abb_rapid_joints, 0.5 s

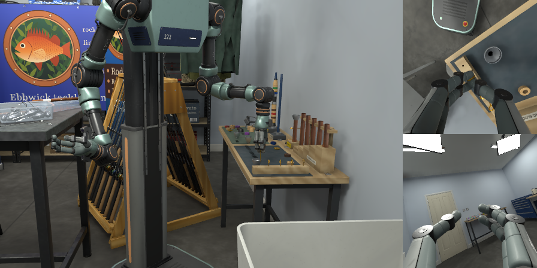R joints -41 7 69 67 103 81, 79 -489 225, 29 -84 45, -86 -44 -27, 31, tips 0 -25 145, 12 23 147, -12 23 147. L joints -14 8 106 12 -89 -78, 353 259 102, 5 -7 -100, -16 98 -8, 0, tips 0 5 144, 12 -1 145, -12 -2 146. Torso joints 905. Base. Camera 1120 -992 496, -65 73 -22, 74 67 1
T_ROB_R: MoveAbsJ [-40.6,6.7,69.3,67.4,102.9,80.9], vmax, fine, tool0;
T_ROB_R: g_MoveTo 30.7;
T_ROB_R: Set_thumb [0.0,-24.6,145.0];
T_ROB_R: Set_index [11.5,23.3,146.7];
T_ROB_R: Set_middle [-11.5,23.2,146.9];
T_ROB_L: MoveAbsJ [-13.8,8.2,105.7,11.8,-88.5,-78.4], vmax, fine, tool0;
T_ROB_L: g_MoveTo 0.0;
T_ROB_L: Set_thumb [0.0,4.6,144.2];
T_ROB_L: Set_index [11.5,-1.1,145.5];
T_ROB_L: Set_middle [-11.5,-2.1,146.0];
Set_torso [904.7];
Set_base [0.0,0.0,0.0];

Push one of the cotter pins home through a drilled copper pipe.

T_ROB_R: g_MoveTo 31.2;
T_ROB_R: Set_index [11.5,23.6,146.6];
T_ROB_R: Set_middle [-11.5,23.1,147.0];
T_ROB_L: MoveAbsJ [-25.2,12.5,112.9,-4.2,-73.3,-74.0], vmax, fine, tool0;
T_ROB_L: Set_thumb [0.0,-2.3,141.0];
T_ROB_L: Set_index [11.5,3.9,143.4];
T_ROB_L: Set_middle [-11.5,3.9,143.4];
